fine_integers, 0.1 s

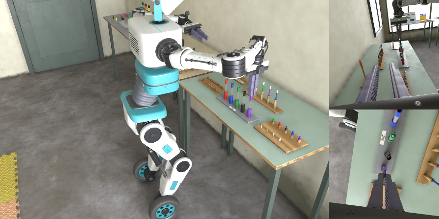R 424 -332 149, 0 0 -100, 99 16 0, 6. L 448 250 243, 20 -95 -24, -98 -21 0, 26. Base. Camera -386 -1405 890, 26 80 -54, 94 -34 -4
42430,-33176,14930,20297,23932,-8,589,44789,25037,24253,15564,-12642,12170,2573,0,0,0

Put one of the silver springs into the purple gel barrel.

42429,-33177,14927,20286,23950,-26,1989,44788,25033,24254,15563,-12642,12170,2573,-10,-1,-1
